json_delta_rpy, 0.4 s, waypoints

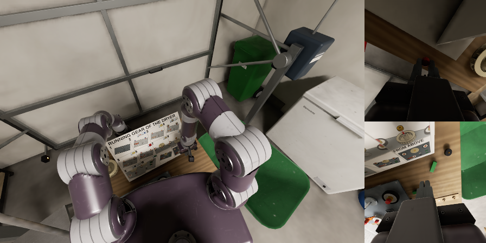R 313 -122 135, 0 0 -100, 13 -99 0, 2. L 520 217 54, -7 -6 -100, -55 84 -1, 20. Base. Camera 14 -18 895, 56 -15 -82, -25 -97 0

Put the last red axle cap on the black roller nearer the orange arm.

{"right": {"position": {"x": -0.3, "y": 0.5, "z": 0.2}, "grip": 0.06}, "left": {"position": {"x": -51.6, "y": 99.6, "z": 122.5}, "rotation": {"roll": -0.2, "pitch": 1.0, "yaw": 13.2}, "grip": 0.00}, "base": {"forward": -0.2, "left": -0.1, "turn_left": 0.0}}
